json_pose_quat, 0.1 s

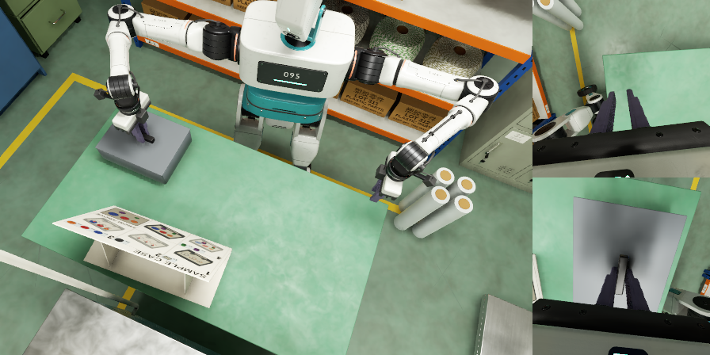R 293 -459 91, 0 0 -100, -97 25 0, 18. L 390 328 132, 0 0 -100, 98 -17 0, 24. Base. Camera 876 -45 1171, -42 2 -91, -14 99 8
{"right": {"position": [0.293, -0.459, 0.091], "rotation": [0.001, 0.610, -0.792, 0.000], "gripper": 0.018}, "left": {"position": [0.390, 0.328, 0.132], "rotation": [0.002, -0.766, -0.643, 0.000], "gripper": 0.024}, "base": [0.000, 0.000, 0.000]}

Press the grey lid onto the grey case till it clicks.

{"right": {"position": [0.293, -0.458, 0.094], "gripper": 0.045}, "left": {"position": [0.389, 0.328, 0.131], "rotation": [0.001, -0.766, -0.643, 0.000]}, "base": [0.000, 0.000, -0.001]}
